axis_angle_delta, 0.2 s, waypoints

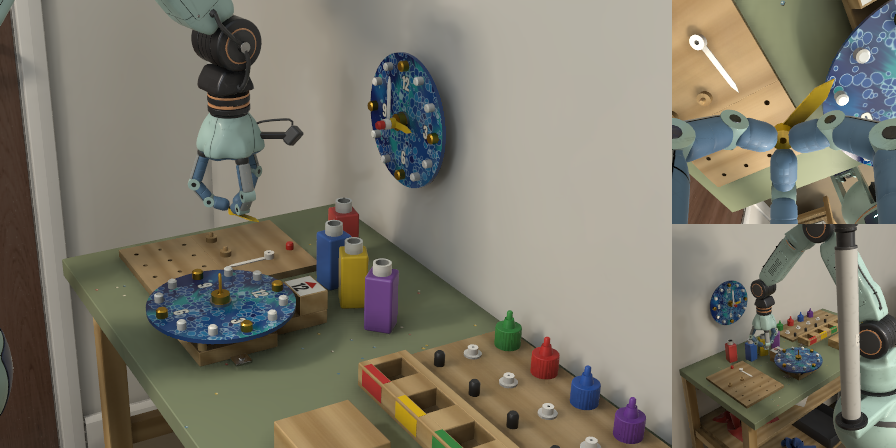R 427 65 135, 1 0 -100, -86 -52 -1, 10, tips 0 -14 132, 11 6 132, -11 6 132. Base. Camera -145 -1325 779, 43 81 -41, 88 -47 1

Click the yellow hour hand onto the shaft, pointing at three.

position: -2.3 -4.1 0.7; rotation: -0.01 0.02 -1.00 9.5; gripper: 0.0; thumb: 0.0 0.7 -0.5; index: -0.8 -0.5 -0.6; middle: 0.8 -0.5 -0.6
base: 0.0 0.0 0.0
